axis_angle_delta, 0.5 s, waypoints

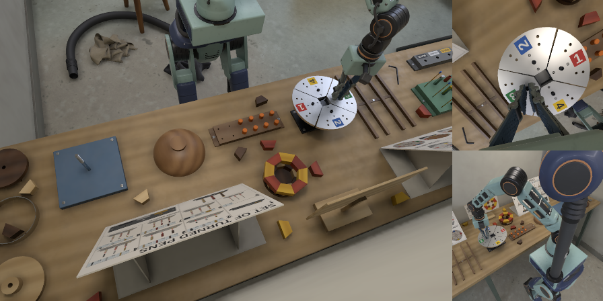R 450 292 943, -1 0 -100, -30 -95 0, 8. Base. Camera 855 -318 1662, -40 22 -89, 34 94 8

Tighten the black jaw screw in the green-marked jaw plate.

position: -0.1 -0.1 -0.1; rotation: -0.01 -0.01 -1.00 60.9; gripper: 0.0
base: 0.0 0.0 0.0
